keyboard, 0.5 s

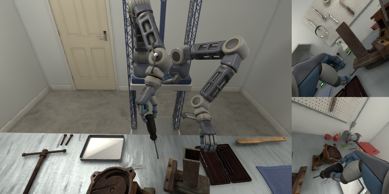R 15 377 412, 20 93 -30, -81 -1 -59, 15, tips 13 20 104, 13 58 105, 5 37 57, -8 35 51. L 258 555 415, -6 82 -57, -5 57 82, 30, tips 13 -18 105, 18 -61 105, 3 -60 105, -10 -61 102. Camera 667, 0 57 82, 100 0 0

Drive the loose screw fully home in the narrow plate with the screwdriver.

R> d29 r13 s28 q36 j6 x15 thumb 1 10 -7 index 2 -10 -7 middle 0 1 -4 ring 0 1 -3
